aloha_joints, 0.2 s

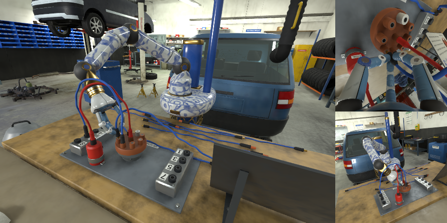R joints 49 57 44 83 0 56 -90, 591 -60 134, 11 58 -81, 30 75 59, 9, tips 0 -11 144, 13 5 145, -13 5 145. Torso joints 585. Base. Camera 965 318 432, -84 -37 -39, -42 91 3
[0.856, 0.997, 0.768, 1.443, 0.005, 0.970, -1.568, 0.07, 0.000, -0.011, 0.144, 0.013, 0.005, 0.145, -0.013, 0.005, 0.145, 0.585, 0.000, 0.000, 0.000]

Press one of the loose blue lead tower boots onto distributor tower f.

[0.861, 0.996, 0.768, 1.465, 0.000, 0.935, -1.579, 0.00, 0.001, -0.009, 0.143, -0.008, 0.004, 0.134, 0.006, -0.001, 0.135, 0.585, 0.000, 0.000, 0.000]
